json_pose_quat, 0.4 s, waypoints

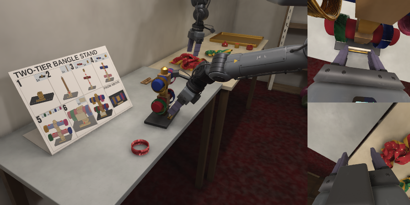R 401 -200 157, 13 2 -99, 50 -87 5, 70. L 438 308 59, 54 -12 -83, -23 -97 0, 59. Base. Camera 358 1152 532, 17 -87 -47, -98 -20 1
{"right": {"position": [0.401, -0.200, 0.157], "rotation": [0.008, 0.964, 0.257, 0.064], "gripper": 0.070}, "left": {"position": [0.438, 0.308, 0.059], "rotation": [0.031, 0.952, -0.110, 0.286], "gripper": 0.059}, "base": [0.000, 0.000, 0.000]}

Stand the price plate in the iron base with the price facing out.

{"left": {"position": [0.438, 0.307, 0.051], "rotation": [0.030, 0.952, -0.107, 0.286], "gripper": 0.051}}
